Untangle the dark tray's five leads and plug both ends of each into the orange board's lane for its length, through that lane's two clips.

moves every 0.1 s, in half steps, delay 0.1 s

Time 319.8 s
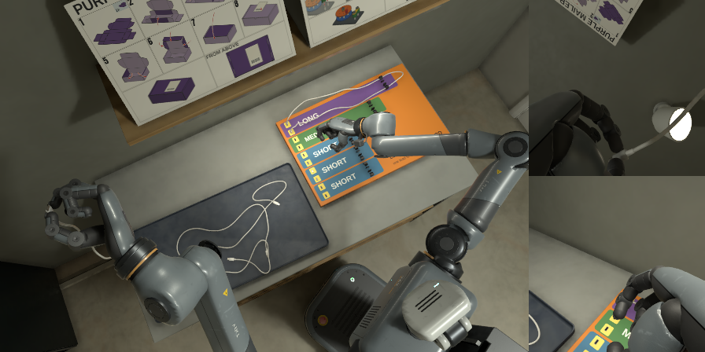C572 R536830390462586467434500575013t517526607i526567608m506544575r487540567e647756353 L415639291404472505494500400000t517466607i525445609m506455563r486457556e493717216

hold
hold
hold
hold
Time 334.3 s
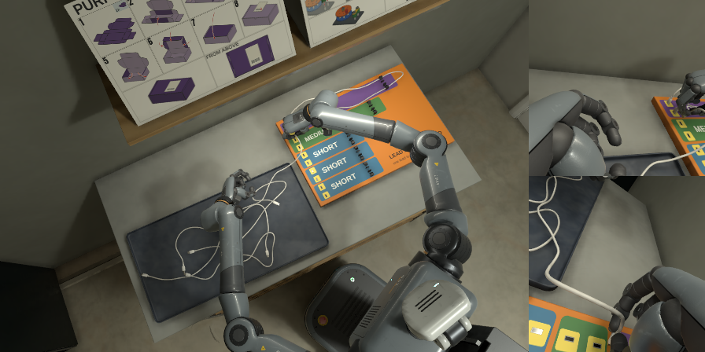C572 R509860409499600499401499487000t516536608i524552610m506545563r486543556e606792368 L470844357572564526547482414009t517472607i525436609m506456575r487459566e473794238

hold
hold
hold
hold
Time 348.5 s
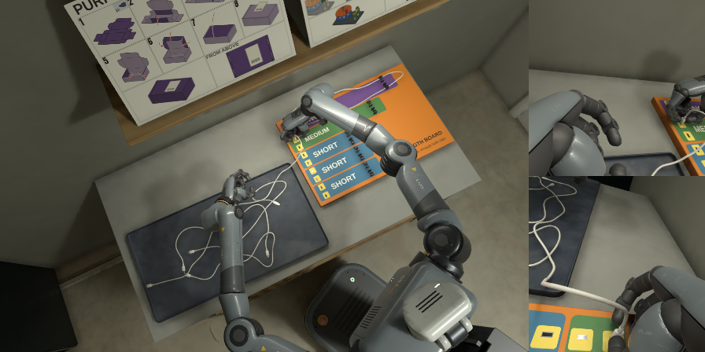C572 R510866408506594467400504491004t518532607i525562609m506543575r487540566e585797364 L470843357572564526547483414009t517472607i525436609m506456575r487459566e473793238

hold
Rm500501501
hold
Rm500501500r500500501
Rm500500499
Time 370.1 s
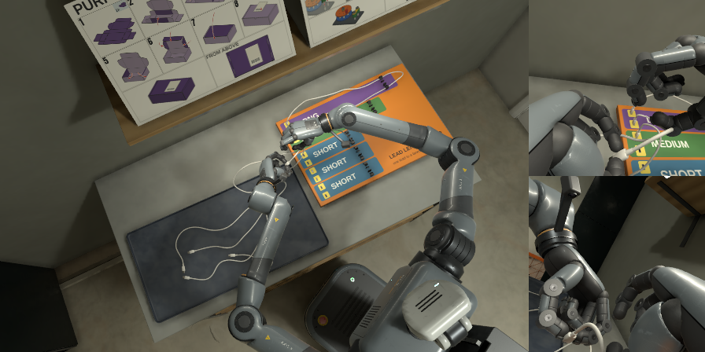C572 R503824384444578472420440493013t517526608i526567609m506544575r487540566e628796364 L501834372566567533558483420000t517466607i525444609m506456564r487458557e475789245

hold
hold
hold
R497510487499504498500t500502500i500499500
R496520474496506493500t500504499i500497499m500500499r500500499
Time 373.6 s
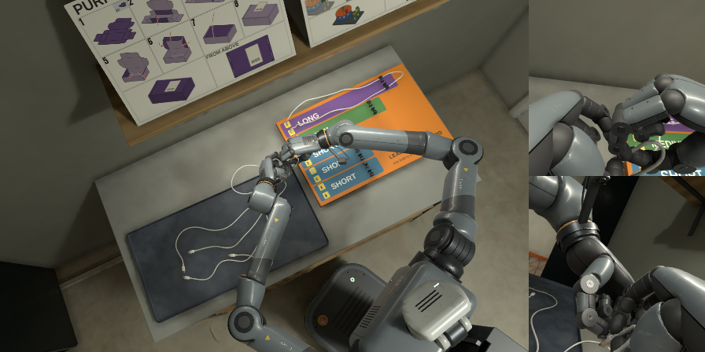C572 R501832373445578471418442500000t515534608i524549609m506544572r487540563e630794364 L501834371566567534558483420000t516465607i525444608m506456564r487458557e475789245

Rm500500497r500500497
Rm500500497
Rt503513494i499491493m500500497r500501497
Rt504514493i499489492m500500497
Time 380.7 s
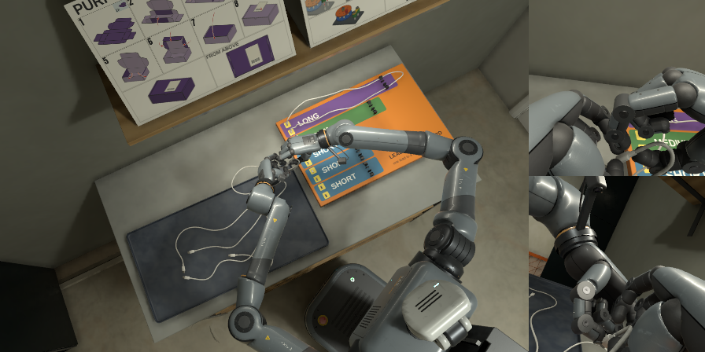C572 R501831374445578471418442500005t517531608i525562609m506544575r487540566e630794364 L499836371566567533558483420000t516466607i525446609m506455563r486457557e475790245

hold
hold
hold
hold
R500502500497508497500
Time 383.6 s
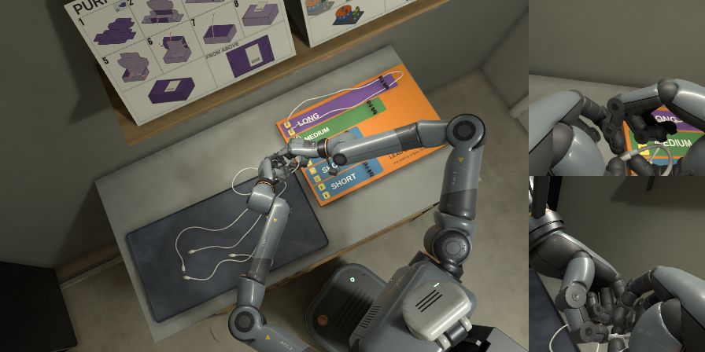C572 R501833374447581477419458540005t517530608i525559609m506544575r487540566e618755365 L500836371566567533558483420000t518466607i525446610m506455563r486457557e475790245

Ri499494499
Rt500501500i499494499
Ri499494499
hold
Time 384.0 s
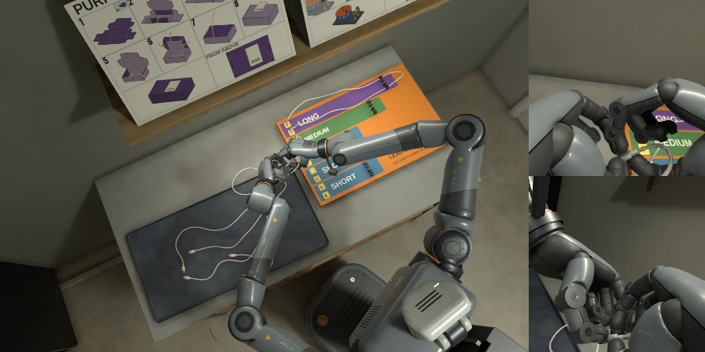C572 R501834374447581477419458540002t517530608i524553609m506544575r487540566e618755365 L500836371566567533558483420000t518466607i525446610m506455563r486457557e475790245

Ri499495499
Rt501504499i500498499
Rt501511496i499493495m500500498r500500498
Rt502518493i499488491m500500497r500500497
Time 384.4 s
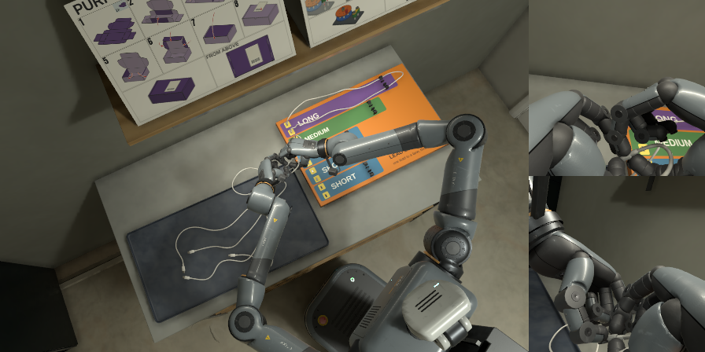C572 R501833374447581477419458540000t517530608i524550609m506544575r487540566e618755365 L500836371566567533558483420000t518466607i525446610m506455563r486457557e475790245

Rt503519491i499485489 L500498500
Rm500500497r500500497
Rm500500497r500500497
Rm500500497 Lt500497499i500505496
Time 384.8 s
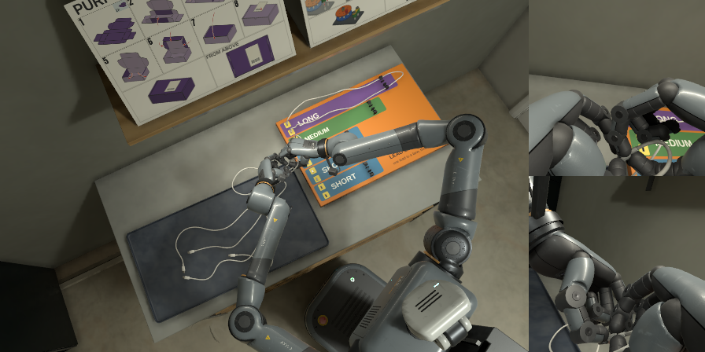C572 R501833374447581477419458540000t517533607i524550609m506544572r487540563e618755365 L499836371566567533558483420000t519467607i525446610m506455563r486457557e475790245

Rm500500497r500500497 Lt500499500i500502499
Lt500501500i500499500
Rt503518491m500500497r500501497 Lt500502500i500498500
Lt500503500i500498500
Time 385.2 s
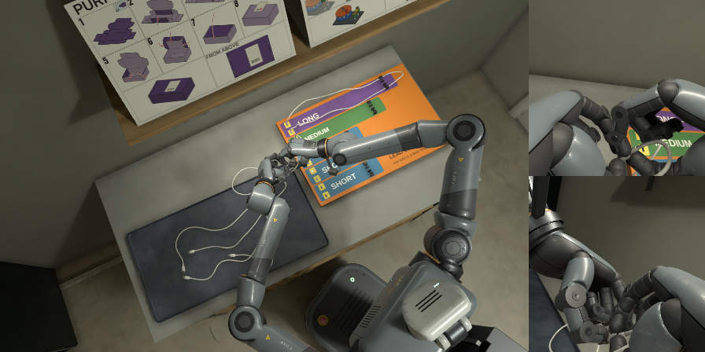C572 R501833374447581477419458540000t517534607i524550609m506544569r487540560e618755365 L499836371566567533558483420000t518467608i525446610m506455563r486457557e475790245

Lt500503500i500497500
Ri499484488m500500497r500501499 Lt500506500i501492499m500501502r500501502
Lt500504500i501490498m500500506r500501505
R500498500 Lt499502500i500493499m500499507r500502506
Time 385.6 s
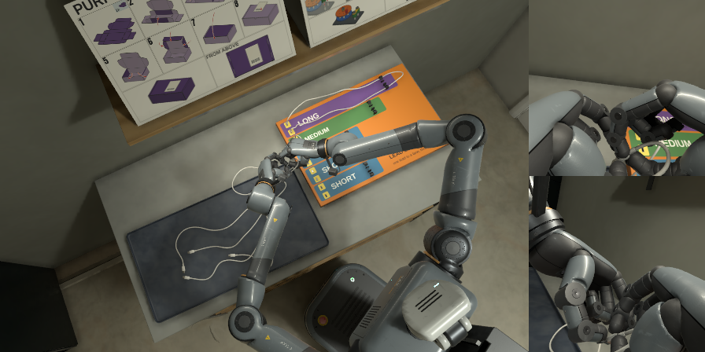C572 R501834374447582477419458540000t515534607i524550609m506545567r487541558e618755365 L500836371566567534558483420006t518470607i525441610m506455563r486458557e475790245

Ri499484487m500500498r500501499 Lt499499500i500498499m500500506r500502506
Li500501500m500500505r500501505
Lm500501504r500500504
Lm500500503
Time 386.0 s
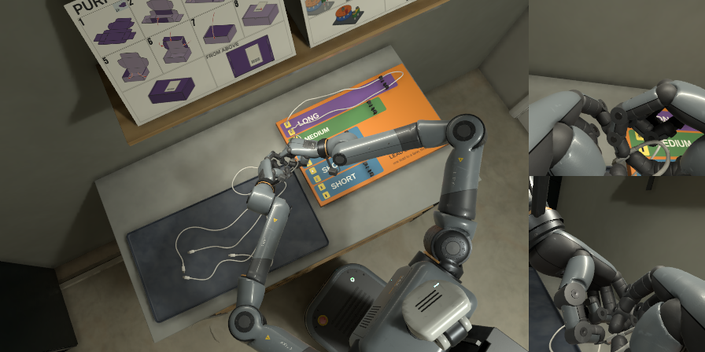C572 R501834374447581477419458540000t515534607i524550609m506545564r486542557e618755365 L499836371566567533558483420011t517472607i526435609m506455571r487460563e475790245

Lm500500502
hold
hold
hold
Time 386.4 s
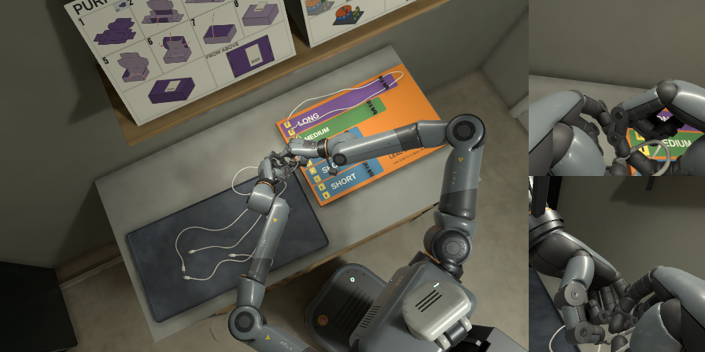C572 R501834374447581477419458540000t515534607i524550609m506545564r486543556e618755365 L499836371566567533558483420009t517472607i526436609m506456574r487460566e475790245

hold
R520502511 L485486492
R534502520502498499500 L471472483
R528496521506484491500 L465470475
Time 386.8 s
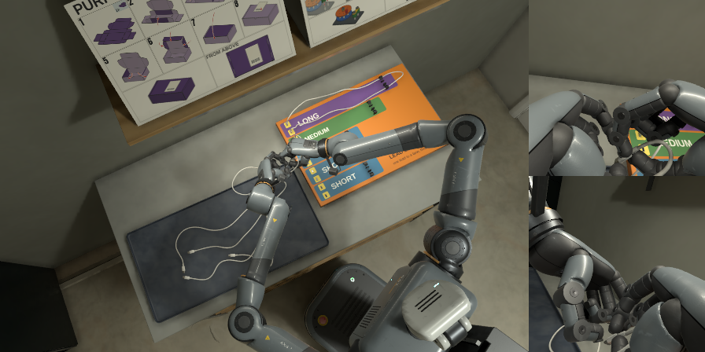C572 R502834375447582477418458540000t515534607i524550609m506545564r486543556e620756365 L498835371566567533558483420009t517472607i526436609m506456574r487460566e475790244

R515490516512468482500 L462478470500502498500
R512488519518460477500 L453494456500504498500
R509482523518454476500 L446508442500506498500e480498446
R508476520519450474500 L444514431502508499500e481504440
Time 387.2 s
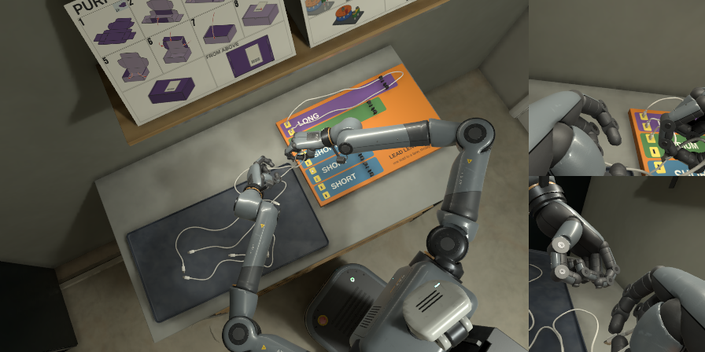C572 R508833379462589475408466519000t515534607i524550609m506545564r486543556e626763365 L490830364567567533557483420009t517472607i526436609m506456575r487460566e471788237

R510476519519450474500 L443516429503510497500e486510439
R510478517519452474500 L444516431501510496500
R510480517516456475500 L447516436500508498500
R507482516513464478500 L459512449500506498500
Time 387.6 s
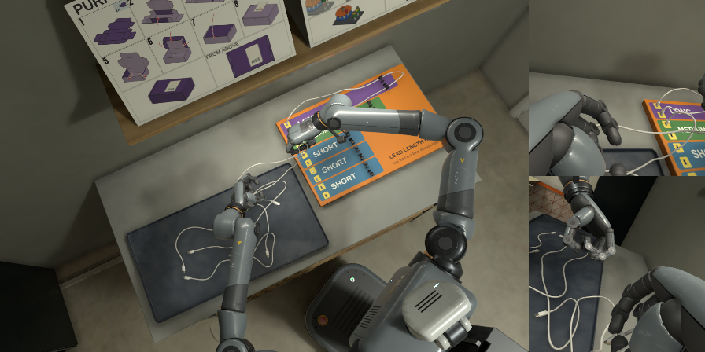C572 R511829383489597479403485480000t515534607i524550609m506545564r486543556e618765368 L477834349570565530551483416009t517472607i526436609m506456575r487460566e468789224

R505490512512472484500 L472510463500506498500
R503494505506484491500 L484506480
hold
R502498500 L500498500
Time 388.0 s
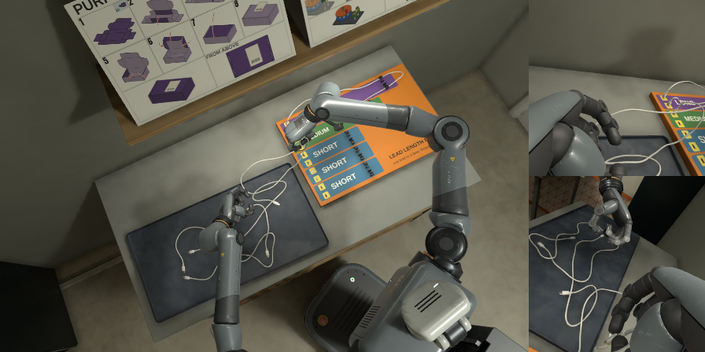C572 R512826386504599486409498459000t515534607i524550609m506545564r486543556e610765369 L470836340572564527548483414009t517472607i526436609m506456575r487460566e467792218

R502498500500500500500
hold
hold
hold
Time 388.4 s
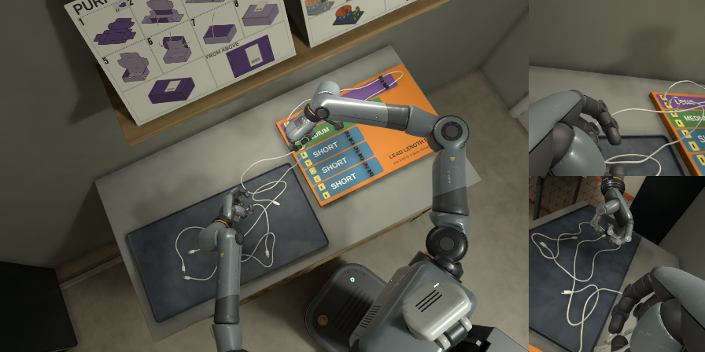C572 R512826386505599486409498459000t515534607i524550609m506545564r486543556e610765369 L470836340572564527548483414009t517472607i526436609m506456575r487460566e467792218

R500500500e502506500
Re505524503
Re505538505
Re507544504
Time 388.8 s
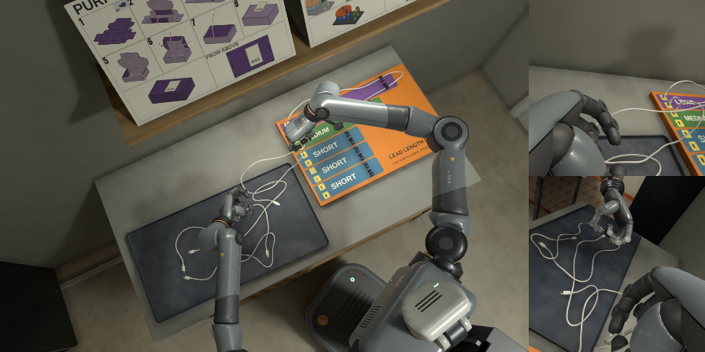C572 R512826386505599486409498459000t515534607i524550609m506545564r486543556e610767369 L470836340572564527548483414009t517472607i526436609m506456575r487460566e467792218

Re505546503
R498500500502500500500e503544503
Re500546500 Le500502502
Re496550499
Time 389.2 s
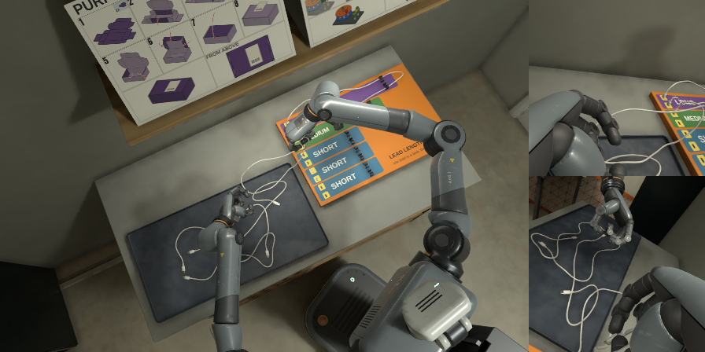C572 R512826386505599486409498459000t515534607i524550609m506545564r486543556e612777370 L470836340572564527548483414009t517472607i526436609m506456575r487460566e467792218

R500498500e495554497
Re493554494
Re492554492
Re486554490
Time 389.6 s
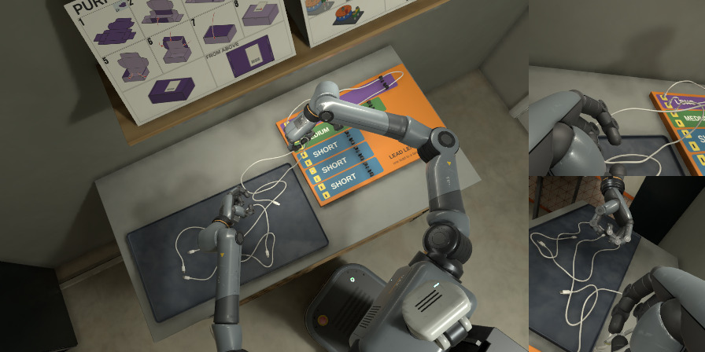C572 R512826386505599486409498459000t515534607i524550609m506545564r486543556e611789369 L470836340572564527548483414009t517472607i526436609m506456575r487460566e467792218

R500494498502500500500e486552489
R505472495514506503500e510524494
R511444486527512508500
R516414475540516514500
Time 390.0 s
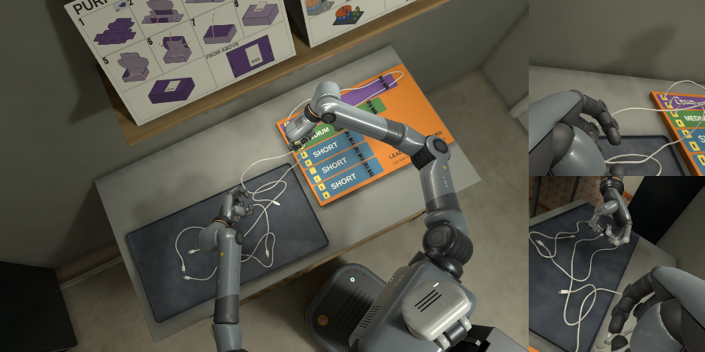C572 R513824386503599490408499461000t515534607i524550609m506545564r486543556e610798367 L470836340572564527548483414009t517472607i526436609m506456575r487460566e467792218

R520394470550518516500
R521382470554520517500
R521374470552522516500
R521370474547522511500
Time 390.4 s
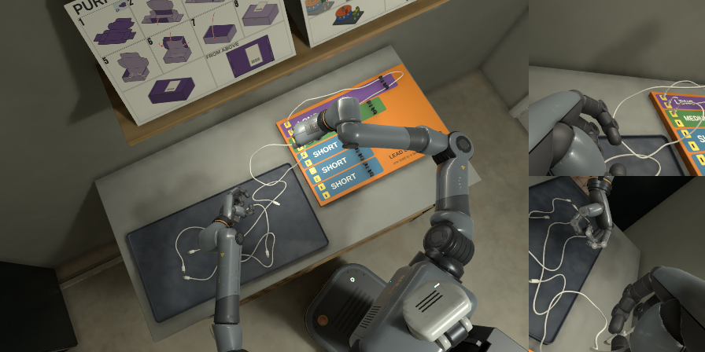C572 R516801382494596526403501474000t515534607i524550609m506545564r486543556e623789367 L470836340572564527548483414009t517472607i526436609m506456575r487460566e467792218

R517366479538524505500
R516364483533524502500 L500500500
R518364484531522499500
R522364487531522499500
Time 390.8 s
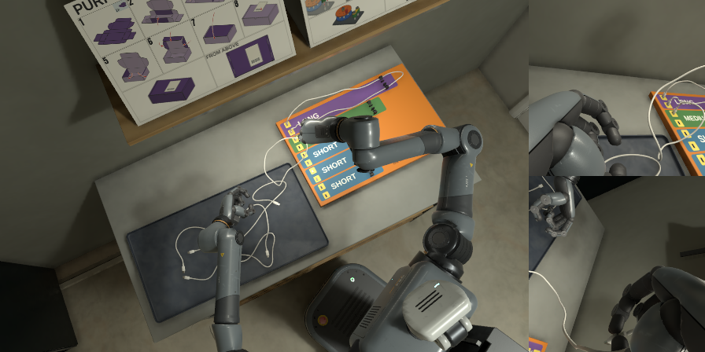C572 R520775378495585552401501490000t515534607i524550609m506545564r486543556e622775368 L470836340572564527548483414009t517472607i526436609m506456575r487460566e467792218

R525364491531522501500
R541370501531522501500
R558380514529522499500
R577394529521520499500e508464492
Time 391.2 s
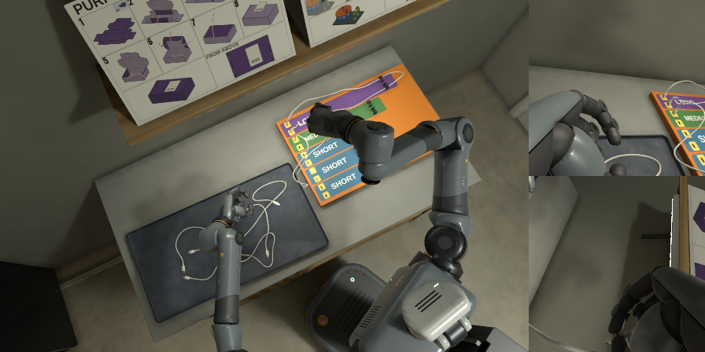C572 R527741377507569572400501509000t515534607i524550609m506545564r486543556e612762368 L470836340572564527548483414009t517472607i526436609m506456575r487460566e467792218

R595410543513516499500
R606430556507514497500
R613442562507514497500
R615450562506514499500
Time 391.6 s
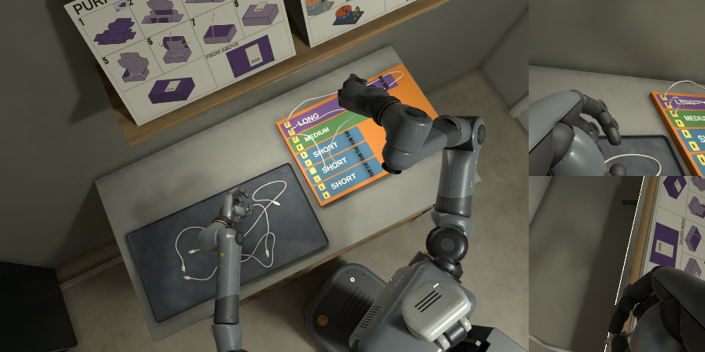C572 R544723384517560578402501520000t515534607i524550609m506545564r486543556e618755365 L470836340572564527548483414009t517472607i526436609m506456575r487460566e467792218

R611456559506512499500
R593472549505510497500
R573488538504510499500e570490463
R562494533504508499500e560492465
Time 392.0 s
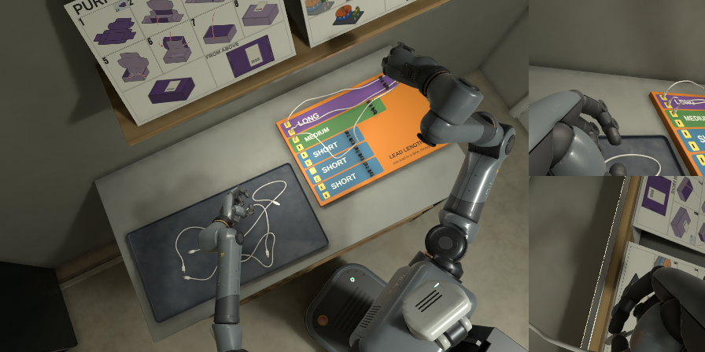C572 R572712398525557578405500530000t515534607i524550609m506545564r486543556e634754360 L470836340572564527548483414009t517472607i526436609m506456575r487460566e467792218

R561496531505508497500e519522496
R573508538504508499500e480564532
R589526550502510499500
R602544557502514499500
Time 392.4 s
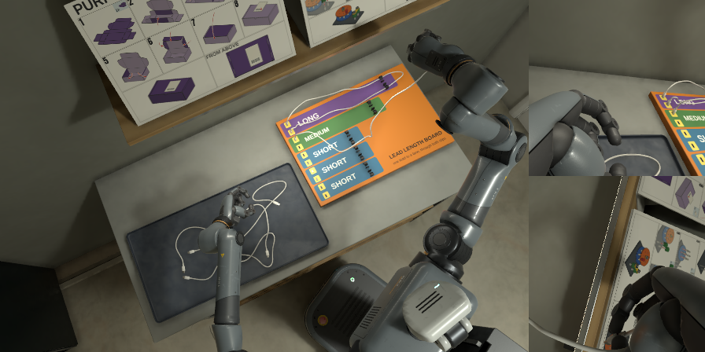C572 R586711405530554579407500536000t515534607i524550609m506545564r486543556e639759359 L470836340572564527548483414009t517472607i526436609m506456575r487460566e467792218

R608558556505516497500e492594517
R613568553505516497500e510594502 Le500500502
R613570551503514497500e514588493
R608574554503514497500
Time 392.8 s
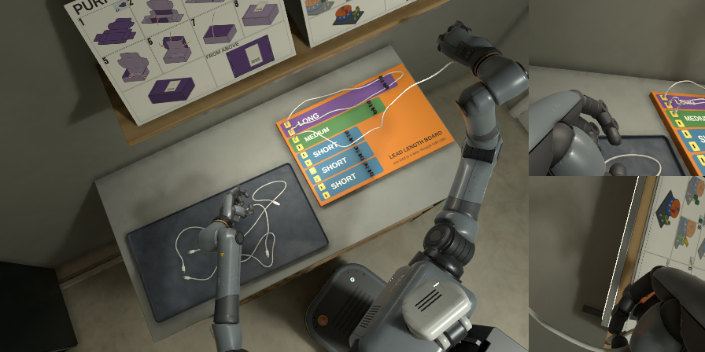C572 R610723418538551577410500544000t515534607i524550609m506545564r486543556e638780363 L470836340572564527548483414009t517472607i526436609m506456575r487460566e467792218

R601578559505516497500
R592584563504514499500
R585592567502510499500
R574600569498504500500
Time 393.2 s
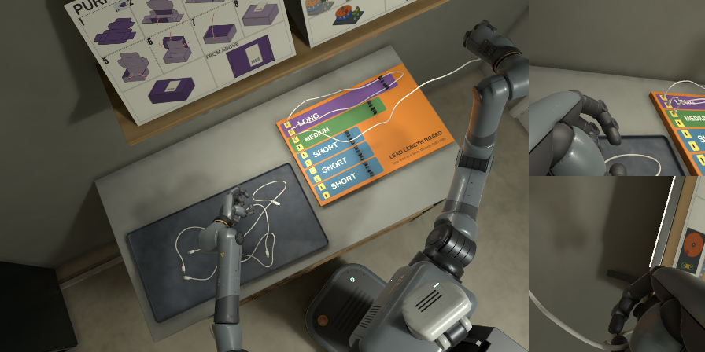C572 R633739430546548575415499553000t515534607i524550609m506545564r486543556e639798360 L470836340572564527548483414009t517472607i526436609m506456575r487460566e467792218

R563604572498498501500
R550608576498496501500
R541612578498496501500
R536606574498496501500
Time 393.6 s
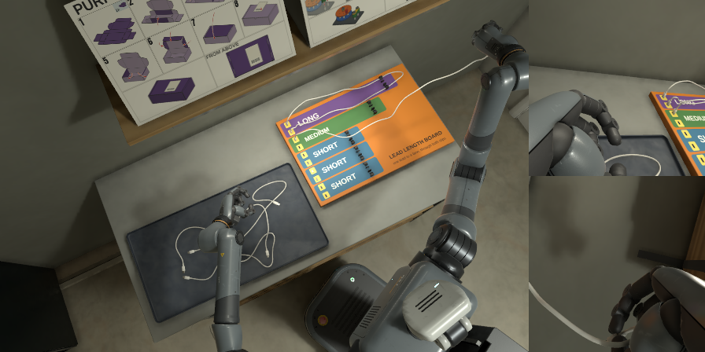C572 R647759444546549574415499553000t515534607i524550609m506545564r486543556e639810355 L470836340572564527548483414009t517472607i526436609m506456575r487460566e467792218

R531596567498494501500
R522578553
R516556539498498501500
R505532522
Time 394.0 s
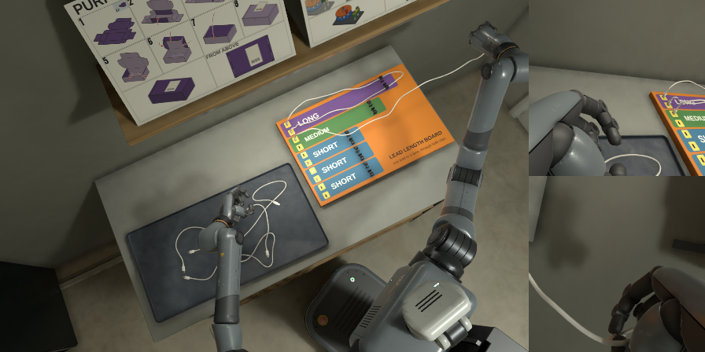C572 R656783460543551575414499550000t515534607i524550609m506545564r486543556e639815352 L470836340572564527548483414009t517472607i526436609m506456575r487460566e467792218

R500510508500498500500
hold
hold
hold
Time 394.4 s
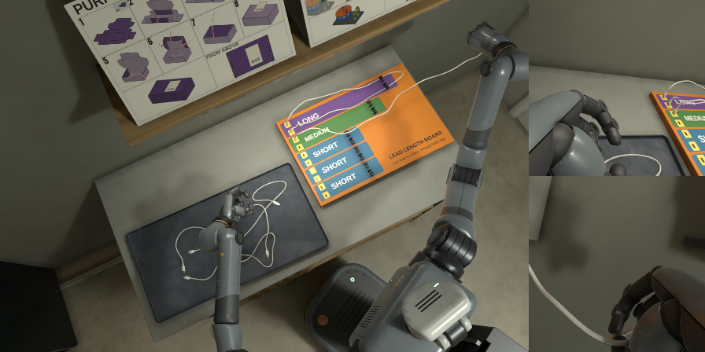C572 R657787463542552575413499549000t515534607i524550609m506545564r486543556e639815352 L470836340572564527548483414009t517472607i526436609m506456575r487460566e467792218

hold
hold
hold
hold
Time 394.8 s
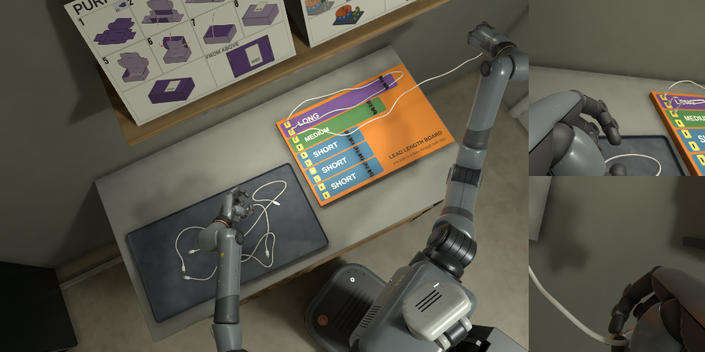C572 R657787463542552575413499549000t515534607i524550609m506545564r486543556e639815352 L470836340572564527548483414009t517472607i526436609m506456575r487460566e467792218

R500500498
hold
R499500512502504499500 L503504507
R497502540505510495500 L506514518
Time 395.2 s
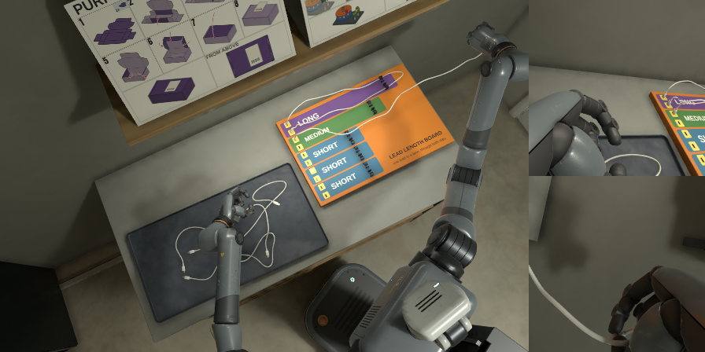C572 R657787463542552575413499549000t515534607i524550609m506545564r486543556e638815352 L470836340572564527548483414009t517472607i526436609m506456575r487460566e467792218

R494504568510514494500 L508522529
R490506594512520491500 L511524533
R483518599512518491500 L511524533
R468538583507510496500 L508522529
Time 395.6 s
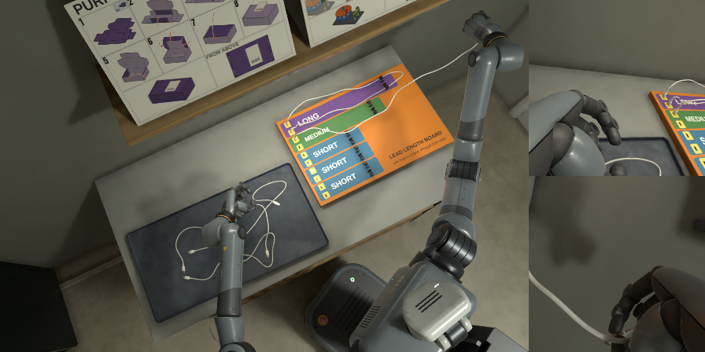C572 R656788477552545572419500559000t515534607i524550609m506545564r486543556e635810357 L472840345572564527548483414009t517472607i526436609m506456575r487460566e469794224

R454560557500498500500 L508516520
R443578525495488505500e470512507 L504508509
R437588495488480509500
R439586471481474510500
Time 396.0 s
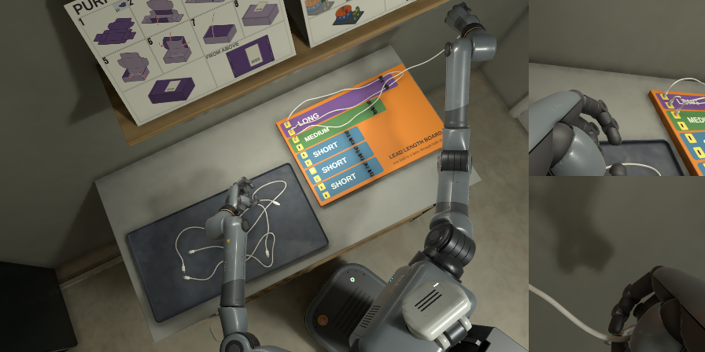C572 R647801489553545572419500559000t515534607i524550609m506545564r486543556e628807361 L474844350572564527548483414009t517472607i526436609m506456575r487460566e470796228

R448580449477474511500
R459574431474474512500
R464566417472472512500
R465562412471472512500
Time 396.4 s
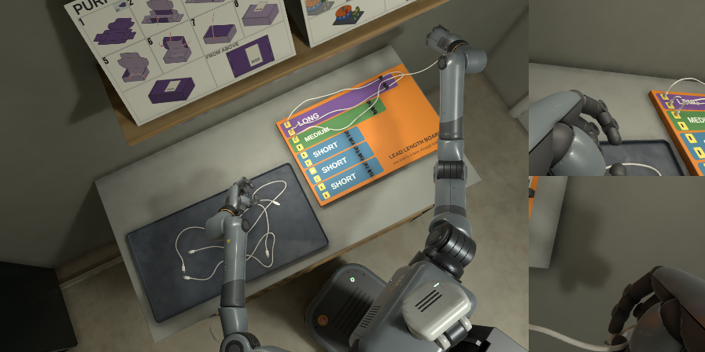C572 R635819480535560572410501543000t515534607i524550609m506545564r486543556e629817355 L474844350572564527548483414009t517472607i526436609m506456575r487460566e470796228

R464558411471472510500
R460554408471472510500e506538466
R459544406473472508500e502536466
R453536403476470505500e504534466
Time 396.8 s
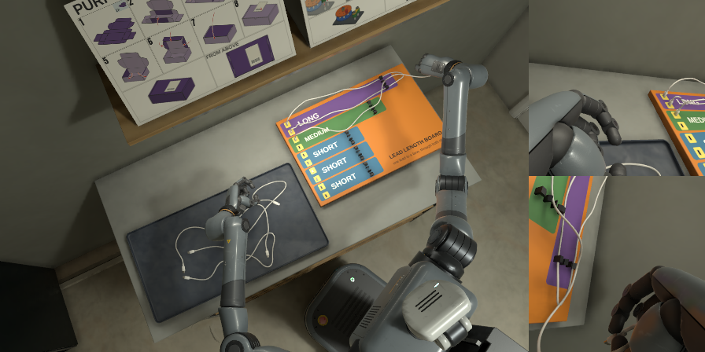C572 R626832460515576563403500523000t515534607i524550609m506545564r486543556e632827347 L474844350572564527548483414009t517472607i526436609m506456575r487460566e470796228

R449526402477468501500e504530466
R445520403477466501500
R438514405477468501500
R431512412478470499500
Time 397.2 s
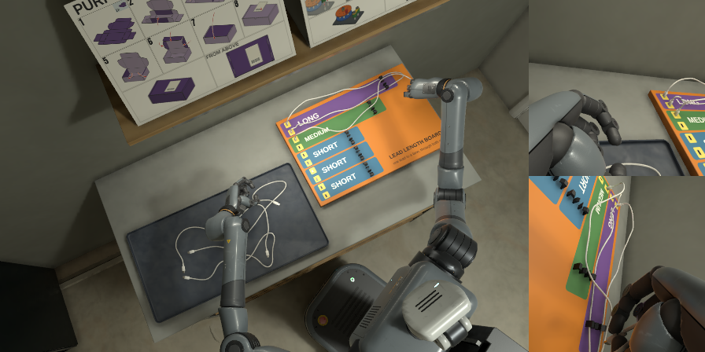C572 R614839439500585552400500500000t515534607i524550609m506545564r486543556e633834339 L474844350572564527548483414009t517472607i526436609m506456575r487460566e470796228

R420508421480474499500e508510483
R409504431480482497500e509504490
R402502438481486495500e513496499
R396500445482486498500e500494508
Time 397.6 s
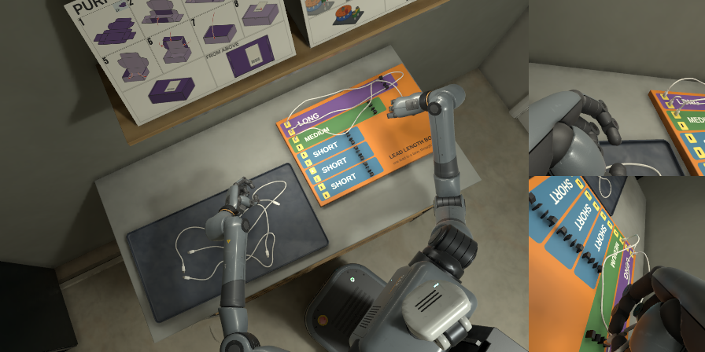C572 R596841421493592538402500482000t515534607i524550609m506545564r486543556e633837334 L474844350572564527548483414009t517472607i526436609m506456575r487460566e470796228

R395502450482488498500
R394502454482488496500e472494522
R393502458484490496500e481486528
R393502464484494498500e471486528
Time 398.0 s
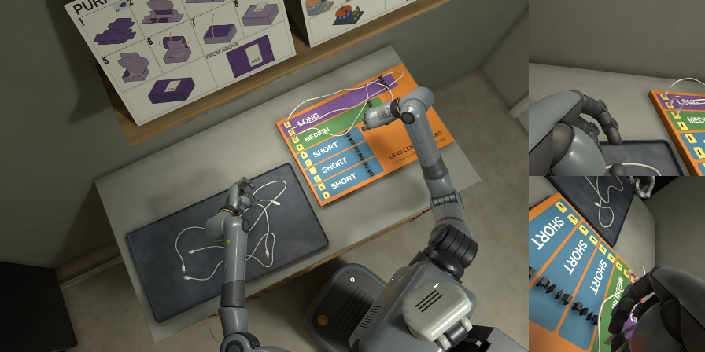C572 R573841410493597525404500472000t515534607i524550609m506545564r486543556e631836337 L474844350572564527548483414009t517472607i526436609m506456575r487460566e470796228

R394506471484500498500
R394508477486508499500
R393508483486512497500
R392508487486514497500
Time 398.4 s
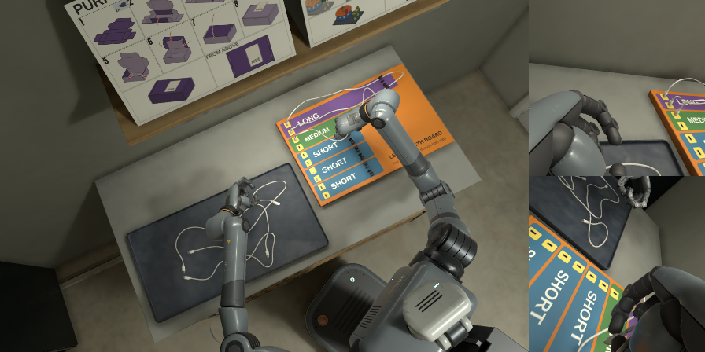C572 R553843404495599515404499471000t515534607i524550609m506545564r486543556e622834343 L474843350572564527548483414009t517472607i526436609m506456575r487460566e470796228

R394510489486514499500
R398512490486512499500
R409518493490512498500
R431526498492510498500
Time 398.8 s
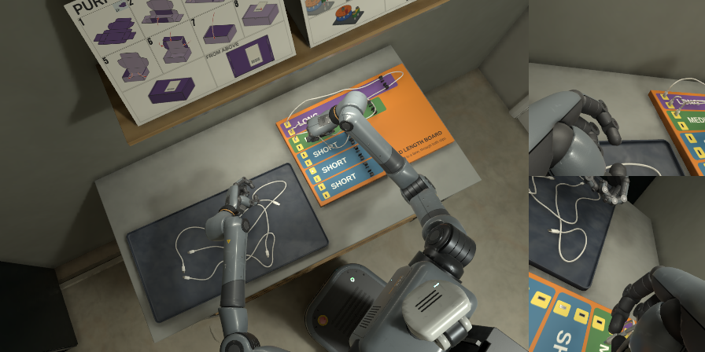C572 R527845400499600502402499482000t515534607i524550609m506545564r486543556e606831348 L474844350572564527548483414009t517472607i526436609m506456575r487460566e470796228

R452534501
R470542503500502502500
R483546504
R488544505
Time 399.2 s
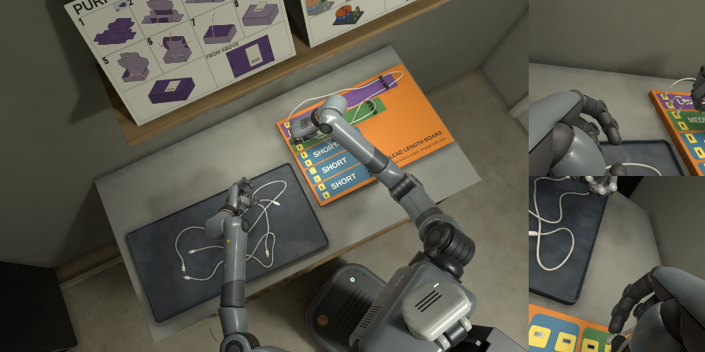C572 R515853400500600498401500487000t515534607i524550609m506545564r486543556e598830348 L474844350572564527548483414009t517472607i526436609m506456575r487460566e470796228

R491534504
R496518501 L500500500
hold
hold
